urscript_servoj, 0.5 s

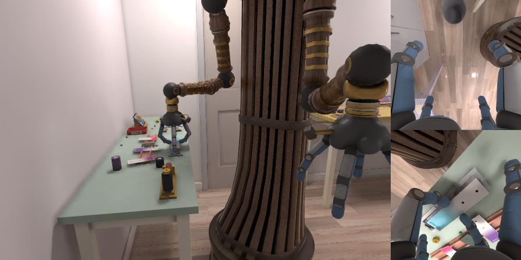R joints -15 -32 24 122 13 -92 38, 299 -357 38, 0 0 -100, 73 -68 0, 39, tips 0 -32 163, 136 0 165, 0 26 163, -137 0 165. L joints 23 4 6 110 0 -114 61, 492 466 147, 0 0 -100, 0 -100 0, 195, tips 0 110 179, 110 0 179, 0 -110 179, -110 0 179. Torso joints 567. Base. Camera 1095 537 445, -71 -65 -27, -67 74 -4
servoj([-0.2631, -0.5599, 0.4203, 2.1278, 0.2192, -1.6048, 0.6581]) # right
rq_move(204) # right
set_thumb([0.000, -0.032, 0.163]) # right
set_index([0.136, 0.000, 0.165]) # right
set_middle([0.000, 0.026, 0.163]) # right
set_ring([-0.137, 0.000, 0.165]) # right
servoj([0.4099, 0.0727, 0.0961, 1.9118, -0.0073, -1.9849, 1.0617]) # left
rq_move(0) # left
set_thumb([0.000, 0.110, 0.179]) # left
set_index([0.110, 0.000, 0.179]) # left
set_middle([0.000, -0.110, 0.179]) # left
set_ring([-0.110, 0.000, 0.179]) # left
set_torso([0.567])
set_base([0.000, 0.000, 0.0000])

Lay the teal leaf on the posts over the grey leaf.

servoj([-0.2605, -0.5559, 0.4187, 2.1172, 0.2171, -1.5989, 0.6633]) # right
rq_move(223) # right
set_thumb([0.000, -0.030, 0.163]) # right
set_index([0.137, 0.000, 0.165]) # right
set_middle([0.000, 0.023, 0.161]) # right
set_ring([-0.136, 0.000, 0.166]) # right
set_base([0.000, 0.000, 0.0003])
